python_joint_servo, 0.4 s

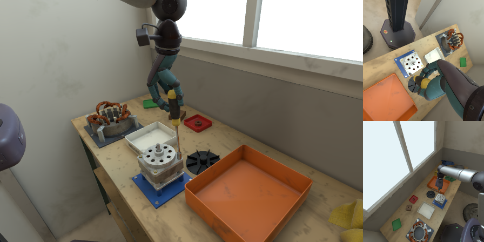R joints 29 34 -1 81 9 71 -149, 505 -245 1118, 24 -39 -89, -36 81 -46, 30, tips 16 27 123, 24 69 125, 5 73 125, -10 41 59, -21 40 53. Torso joints 800. Base. Camera 221 -652 1360, 51 69 -51, 78 -62 -5
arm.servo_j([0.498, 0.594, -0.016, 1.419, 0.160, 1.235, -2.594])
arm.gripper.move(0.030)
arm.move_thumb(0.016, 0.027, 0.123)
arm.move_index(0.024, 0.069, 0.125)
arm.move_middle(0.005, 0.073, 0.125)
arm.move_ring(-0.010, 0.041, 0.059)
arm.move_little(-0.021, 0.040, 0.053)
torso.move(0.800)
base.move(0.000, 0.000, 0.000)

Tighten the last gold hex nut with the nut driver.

arm.servo_j([0.359, 0.597, -0.223, 1.432, 0.314, 1.060, -1.590])
arm.gripper.move(0.015)
arm.move_thumb(0.017, 0.050, 0.116)
arm.move_index(0.022, 0.057, 0.122)
arm.move_middle(0.005, 0.057, 0.119)
arm.move_ring(-0.010, 0.042, 0.056)
arm.move_little(-0.021, 0.041, 0.052)
